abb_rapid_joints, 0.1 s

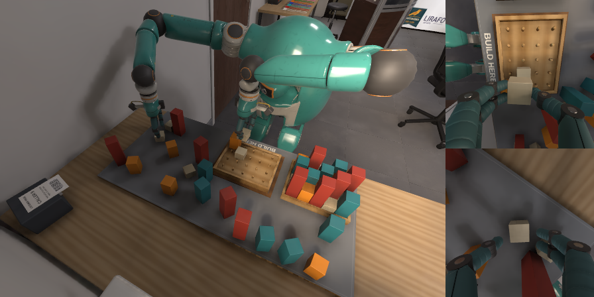R joints 86 95 -70 110 -85 75 -2, 457 -384 829, 0 0 -100, -79 -62 0, 54, tips 0 -36 145, 12 35 146, -12 35 146. L joints 132 38 -89 111 -74 75 97, 377 -36 908, -1 0 -100, 100 -1 -1, 33, tips 0 25 145, 12 -25 147, -12 -25 147. Torso joints 397. Base. Camera 900 151 1406, -61 -31 -73, -48 88 2
T_ROB_R: MoveAbsJ [85.6,94.9,-69.7,109.7,-85.2,75.4,-1.7], vmax, fine, tool0;
T_ROB_R: g_MoveTo 53.9;
T_ROB_R: Set_thumb [0.0,-36.1,145.2];
T_ROB_R: Set_index [11.5,35.0,146.5];
T_ROB_R: Set_middle [-11.5,34.9,146.4];
T_ROB_L: MoveAbsJ [131.5,38.0,-89.2,110.7,-73.8,75.1,96.5], vmax, fine, tool0;
T_ROB_L: g_MoveTo 32.5;
T_ROB_L: Set_thumb [0.0,24.8,145.1];
T_ROB_L: Set_index [11.5,-24.8,146.7];
T_ROB_L: Set_middle [-11.5,-24.8,146.6];
Set_torso [396.5];
Set_base [0.0,0.0,0.0];

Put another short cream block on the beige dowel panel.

T_ROB_R: g_MoveTo 54.4;
T_ROB_R: Set_thumb [0.0,-36.2,145.2];
T_ROB_R: Set_index [11.5,35.1,146.5];
T_ROB_R: Set_middle [-11.5,35.1,146.4];
T_ROB_L: MoveAbsJ [128.9,45.8,-90.6,114.4,-75.4,75.2,93.6], vmax, fine, tool0;
T_ROB_L: g_MoveTo 17.5;
T_ROB_L: Set_thumb [0.0,7.6,139.6];
T_ROB_L: Set_index [11.5,-11.0,142.8];
T_ROB_L: Set_middle [-11.5,-11.1,142.7];
